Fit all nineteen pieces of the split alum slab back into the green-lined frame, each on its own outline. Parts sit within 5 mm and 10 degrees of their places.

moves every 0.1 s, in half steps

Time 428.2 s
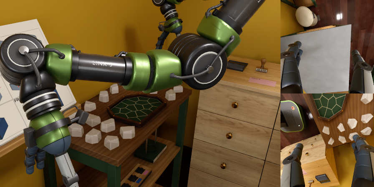C523 R542590594500600500429500570126t500425646i512574647m488574647e596504559 L465591370500600500571500430126t500575645i512426647m488426647e534541411

R508496497t500501500i500499500m500499500 L503498500
R507506503502500503500t500509500i500491500m500491500
R508520511506502508500t500512500i500488500m500488500
R520546525512502514500t500511500i500489500m500489500
R535570539518504519500t500510499i500490499m500490499
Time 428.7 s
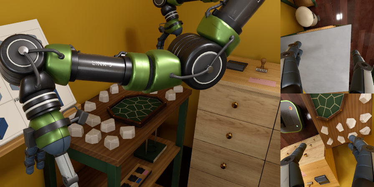C523 R542593596497600502430496571109t500436646i512562647m488562647e598509559 L465591370500600500571500430126t500575645i512426647m488426647e534541411

R562590546524506520500t500511500i500489500m500489500
R591598548525508521500t500511500i500489500m500489500
R623594542527512520500t500512500i500488500m500488500
R651578533527514520500t500511500i500489500m500489500
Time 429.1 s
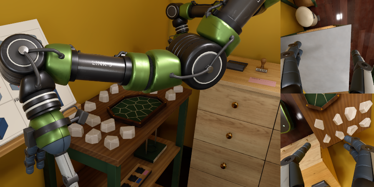C523 R554608604487598515434480572085t500448646i512550647m488550647e614532553 L465591371500600500571500430126t500575645i512426647m488426647e534541411

R664554523527516517500t500500499i500500499m500500499
R662530515526516516500t500504500i500497500m500497500
R641512508521514512500t500504500i500496500m500496500
R609502501516512508500t500504500i500497500m500497500
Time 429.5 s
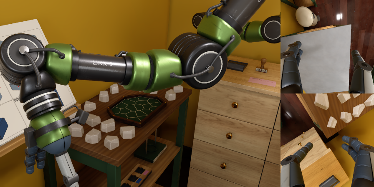C523 R578615607480593530442464573074t500454646i512545647m488545647e638551540 L465591370500600500571500430126t500575645i512426647m488426647e534541411

R570498499509508506500t500507500i500494500m500494500
Rt500502500i500499500m500499500
Rt500506500i500495500m500495500
R506500501t500499500i500499500m500499500
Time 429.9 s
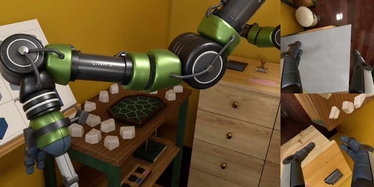C523 R587615607478591534446460574065t500459646i512541647m488541647e645554535 L465591370500600500571500430126t500575645i512426647m488426647e534541411

Rt500499500
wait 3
R504498499
hold
hold
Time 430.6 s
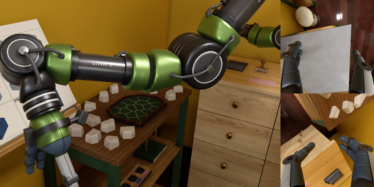C523 R587615607479591534446460574065t500458646i512540647m488540647e645555535 L465591370500600500571500430126t500575645i512426647m488426647e534541411

hold
hold
B506498504
B516495510
B527491518
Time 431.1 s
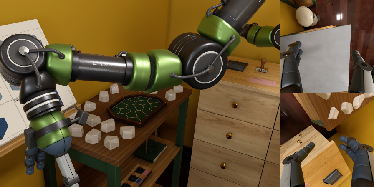C523 R585615608478591534445459573065t500458646i512540647m488540647e642555537 L465591370500600500572500430126t500575645i512426647m488426647e533541412

R499504508 B536489524
B544486529
L499498506 B551485533
B554484536
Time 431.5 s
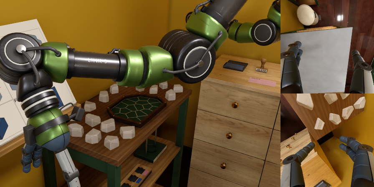C523 R564615620475591532439460569065t500458646i512540647m488540647e627554553 L463591373500600500577500436126t500575645i512426647m488426647e528541420

B556484537
B554484536
B552484534
B547486531
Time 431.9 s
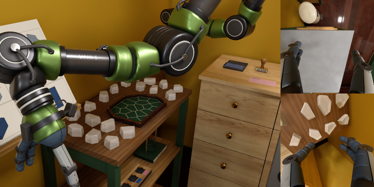C523 R535615632472592529433460562065t500458646i512540647m488540647e606555571 L461591375500600500583500445126t500575645i512426647m488426647e521541429

B540488527
B531490521
B521493514
B511497507
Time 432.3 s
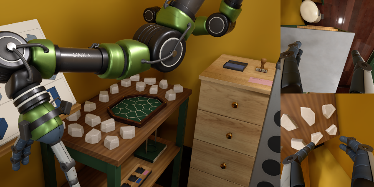C523 R516616638471592527429460558065t500458646i512540647m488540647e592555581 L459591377500600500587500450126t500575645i512426647m488426647e516541434

hold
hold
hold
hold
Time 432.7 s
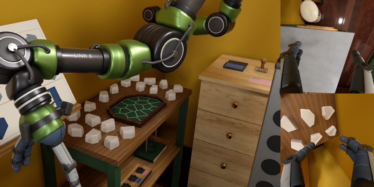C523 R516615637470591528429459557065t500458646i512540647m488540647e591555582 L460591376500600500587500451126t500575645i512426647m488426647e516541434

hold
hold
hold
hold
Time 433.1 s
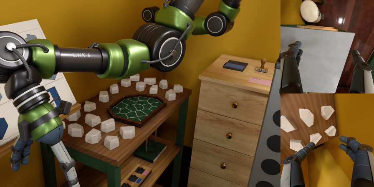C523 R516615638471592527429460557065t500458646i512540647m488540647e590555582 L459591377500600500587500450126t500575645i512426647m488426647e515541434

hold
hold
hold
hold
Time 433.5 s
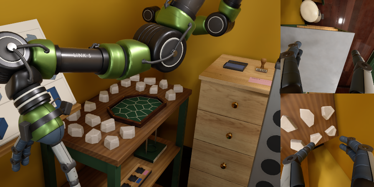C523 R516615637470591527429460557065t500458646i512540647m488540647e590555582 L460591376500600500587500451126t500575645i512426647m488426647e515541434

R503500505498512504500t500502500i500498500m500498500 L511510512499500498500t500498500i500502500m500502500
R509502509495526506500t500505500i500495500m500495500 L522526524498502497500t500490500i500510500m500510500
R514504517491552511500 L541554547497504492500t500488500i500512500m500512500
R520506525487576516500t500505500i500495500m500495500 L560578570495506489500t500489500i500511500m500511500
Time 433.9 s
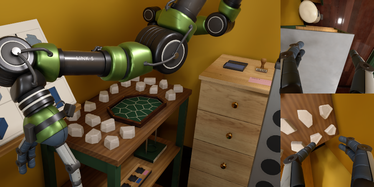C523 R516615638471591529437459566058t500462646i512537647m488537647e591555582 L462594379502600499586498450116t500567646i512434647m488434647e518543436

R525508529479604519500t500505500i500495500m500495500 L580600598494512485500t500489500i500511500m500511500
R531508530473622521500t500502500i500499500m500499500 L596612621493516480500t500489500i500511500m500511500
R535510522465634520500t500504499i500497499m500497499 L607612637493524476500t500489500i500511500m500511500
R541516510461638518500t500503500i500498500m500497500 L611608646493530473500t500489500i500511500m500511500
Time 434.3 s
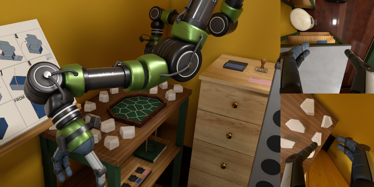C523 R521617643481593533492465593051t500466645i512534647m488534647e594555584 L475611397512599495582488443090t500554646i512447647m488447647e531553450

R552530490453638514500t500504500i500497500 L612598654495540469500t500489500i500511500m500511500
R564550472451634510500t500507499i500494500m500495500 L610588662497550465500t500489500i500511500m500511500
R572568456452624505500t500500501i500499500m500499500 L609576670498564460500t500489500i500512500m500512500
R575578449456610500500t500498500 L608564676500574458500t500489500i500512500m500512500
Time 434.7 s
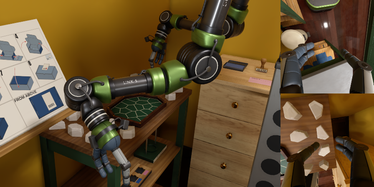C523 R530624640494598517561490579041t500471645i512529646m488529646e601558581 L493626422527595487561473426065t500542646i512460647m488460647e549559463

R562572453463584497500m500502500 L605546678502586462500t500498500i500501500m500501500
R549558462473560497500 L597526681508592467500t500494499i500504499m500504499
R530534476484534499500m500501500 L587504684521594481500t500499500i500501500m500501500
L569486684531588492500t500495499i500505499m500505499
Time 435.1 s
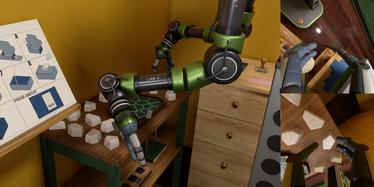C523 R538634633500600501587500550046t500468645i512531646m488531646e607559576 L508632451535590473513467407053t500535645i512465646m488465646e567561466

R507504495 L546470686547570508500t500497500i500503500m500503500
L517462687558548523500i500502500m500502500
L482470685564520531500t500494499i500504500m500504500
L451486677562496535500t500498500i500501500m500501500
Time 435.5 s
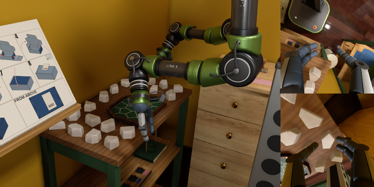C523 R539635633499600500588501548046t500468645i512531646m488531646e607559575 L513627480520597488483491402046t500532645i512468646m488468646e576559458

L428510657550476533500t500501500i500501500m500501500
L416528631540464528500
L425534595525464521500t500502500
L441530562515472514500
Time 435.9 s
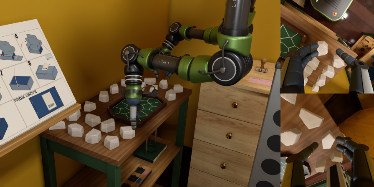C523 R539635633499600500588501548046t500468645i512531646m488531646e607559575 L501631503504599512497512401045t500532645i512469646m488469646e568560463

L466520532509482509500
hold
L495502503
hold
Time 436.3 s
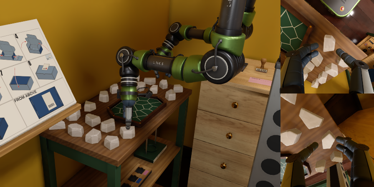C523 R539635633499600500588501548046t500468645i512531646m488531646e607559575 L496633507499599515504515401045t500532645i512469646m488469646e565561465

hold
hold
hold
hold
R500498497
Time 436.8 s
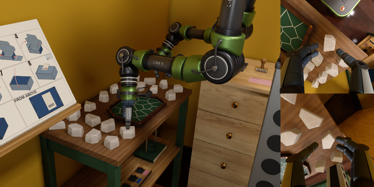C523 R539635633499600500588501548046t500468645i512531646m488531646e607559575 L496633507499599516504516401045t500532645i512469646m488469646e564561465

L502498496
hold
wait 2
R500504497
R502510499
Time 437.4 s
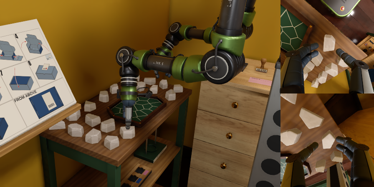C523 R539635633499600500588501548046t500468645i512531646m488531646e607559575 L496633507499599516504516401045t500532645i512469646m488469646e565561465

R503522498500502497500
R503530498
R503536498
R503538498
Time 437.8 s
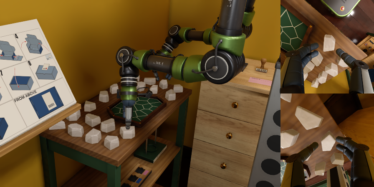C523 R539639632501600500588499547046t500468645i512531646m488531646e606559576 L496633507499599516504516401045t500532645i512469646m488469646e565561465

R502532499
R502522499
R502512499
hold
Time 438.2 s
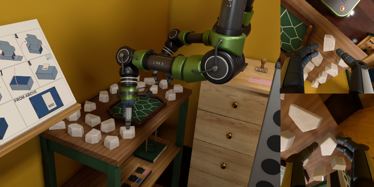C523 R539644633501600500588499547046t500468645i512531646m488531646e606559577 L496633507499599516504516401045t500532645i512469646m488469646e565561465

hold
hold
Rt500504500i500496500m500496500
Rt500505500i500495500m500495500
R502498499500500503500
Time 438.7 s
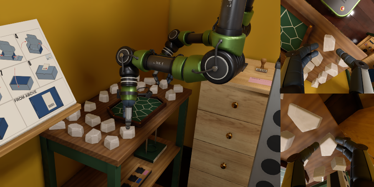C523 R539644632501600500588499547040t500471645i512528646m488528646e606559577 L496633507499599516504516401045t500532645i512469646m488469646e565561465

Rt500505500i500495500m500495500
Rt500500501i500501500m500495500
Ri500501500m500499500
Rt500504499i500497500m500498500
R502498499t500509497i500494499m500496499
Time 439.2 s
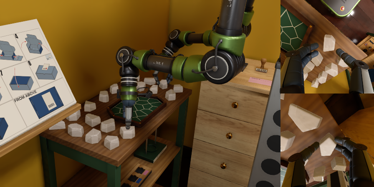C523 R539644632500600500588501547037t500472646i512527647m488526647e606559577 L496633507499599516504516401045t500532645i512469646m488469646e565561465

R502494499t500507498i500495499m500497499
R502484499t500506498m500496499
R502466499i500495499m500495499
R500448497t500507498i500494498m500493498
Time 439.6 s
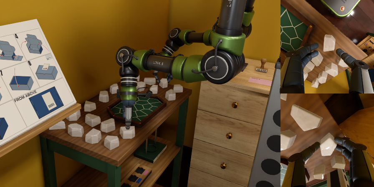C523 R539641633500600500588501547036t500473645i512526647m488526647e606559577 L496633507499599516504516401045t500532645i512469646m488469646e565561465

R495432489
R484424474
R462432446t500508498i500493498 L502500499
R439448418t500509498i500493499m500493498
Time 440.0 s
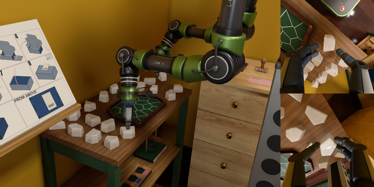C523 R536630628500600500588500547035t500473645i512526646m488526647e608560573 L496633507499599516504516401045t500532645i512469646m488469646e565561465

R417468390500502500500t500510498i500492499m500492498
R401482371
R395492359500504500500i500492498
R391496354
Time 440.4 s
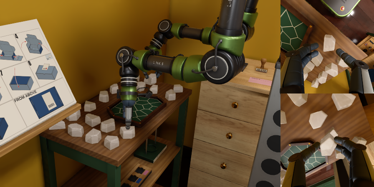C523 R520627608500600500589499546035t500474645i512526647m488525646e608560569 L496633507499599516504516401045t500532645i512469646m488469646e565561465

R390496352
R390496352498502501500
R389496354500504503500
R389496354
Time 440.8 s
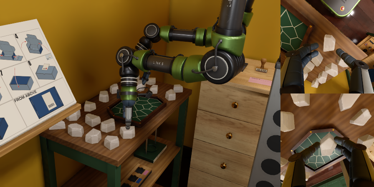C523 R503627585501600501590499544035t500474645i512526647m488525646e602559568 L496633507499599516504516401045t500532645i512469646m488469646e565561465

R390498355500504503500
R395500359
R409508376498502501500
R427518400498502501500
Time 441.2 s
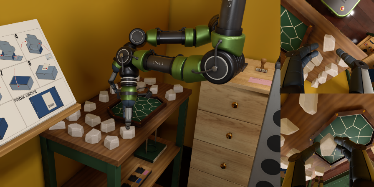C523 R486628563500600501590499543035t500473645i512526647m488525646e588556565 L496633507499599516504516401045t500532645i512469646m488469646e565561465

R452532433
R473540463
R488538484
R498530494
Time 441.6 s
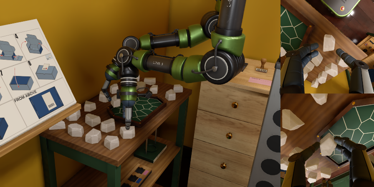C523 R481634557500600500591500543035t500473645i512526647m488525646e580553563 L496633507499599516504516401045t500532645i512469646m488469646e565561465

hold
R503508500
hold
hold
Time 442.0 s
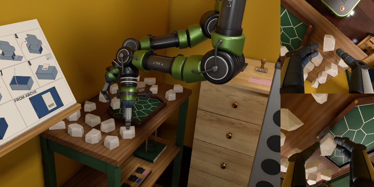C523 R481636557500600500590500543035t500473645i512526647m488525646e579553563 L496633507499599516504516401045t500532645i512469646m488469646e565561465

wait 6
R504502502 L503504500
R504506502 L503512500
R504514502497502500500 L504526499500502500500
R503520500 L504538499
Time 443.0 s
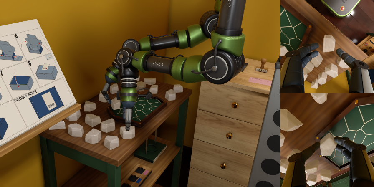C523 R481637557500600500591500542035t500473645i512526647m488525646e579552563 L496635507499599516504516401045t500532645i512469646m488469646e564561465

R501524502 L504544499
R500522500 L503546500
R500516500 L503536500
R500510500 L503526500
